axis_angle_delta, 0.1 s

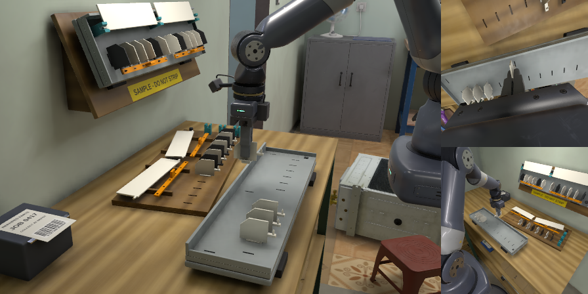R 493 249 140, 0 0 -100, 3 -100 0, 1. Base. Camera 265 1096 467, 30 -89 -34, -94 -33 2

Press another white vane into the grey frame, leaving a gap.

position: -5.0 2.5 -1.4; rotation: -0.03 0.08 -1.00 1.4; gripper: 0.0
base: 0.0 0.0 0.0
